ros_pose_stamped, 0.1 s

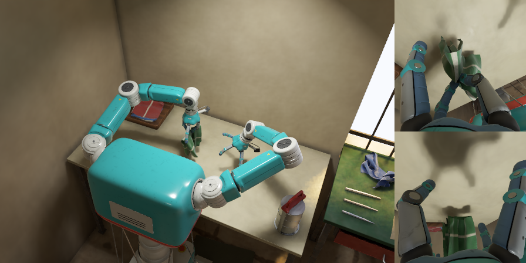R 452 -203 104, -7 46 -89, -77 54 34, 110, tips 0 -62 123, 96 0 108, 0 62 123, -96 0 108. L 431 -1 185, 0 0 -100, 11 -99 0, 0, tips 0 2 121, 76 0 122, 0 -9 121, -75 0 122. Base. Camera -716 -554 1460, 64 29 -71, 41 -91 0
right_pose: {position: {x: 0.4520, y: -0.2034, z: 0.1038}, orientation: {x: -0.420, y: 0.876, z: 0.227, w: 0.072}}
right_gripper: {position: 0.1102}
right_thumb: {thumb_x: 0.0000, thumb_y: -0.0619, thumb_z: 0.1232}
right_index: {index_x: 0.0964, index_y: 0.0000, index_z: 0.1083}
right_middle: {middle_x: 0.0000, middle_y: 0.0617, middle_z: 0.1232}
right_ring: {ring_x: -0.0964, ring_y: 0.0000, ring_z: 0.1081}
left_pose: {position: {x: 0.4312, y: -0.0005, z: 0.1851}, orientation: {x: 0.998, y: 0.056, z: -0.002, w: 0.002}}
left_gripper: {position: 0.0000}
left_thumb: {thumb_x: 0.0000, thumb_y: 0.0017, thumb_z: 0.1213}
left_index: {index_x: 0.0759, index_y: 0.0000, index_z: 0.1218}
left_middle: {middle_x: 0.0000, middle_y: -0.0094, middle_z: 0.1212}
left_ring: {ring_x: -0.0754, ring_y: 0.0000, ring_z: 0.1221}
base: {forward: 0.0000, left: 0.0000, turn_left: 0.000}

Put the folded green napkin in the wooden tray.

right_pose: {position: {x: 0.4519, y: -0.2035, z: 0.1038}, orientation: {x: -0.421, y: 0.876, z: 0.227, w: 0.071}}
right_gripper: {position: 0.1105}
right_thumb: {thumb_x: 0.0000, thumb_y: -0.0621, thumb_z: 0.1231}
right_index: {index_x: 0.0966, index_y: 0.0000, index_z: 0.1085}
right_middle: {middle_x: 0.0000, middle_y: 0.0621, middle_z: 0.1235}
right_ring: {ring_x: -0.0965, ring_y: 0.0000, ring_z: 0.1079}
left_pose: {position: {x: 0.4412, y: 0.0060, z: 0.1852}, orientation: {x: 0.999, y: 0.052, z: 0.003, w: 0.006}}
left_thumb: {thumb_x: 0.0000, thumb_y: -0.0170, thumb_z: 0.1069}
left_index: {index_x: 0.0758, index_y: 0.0000, index_z: 0.1220}
left_middle: {middle_x: 0.0000, middle_y: 0.0165, middle_z: 0.1020}
left_ring: {ring_x: -0.0753, ring_y: 0.0000, ring_z: 0.1222}
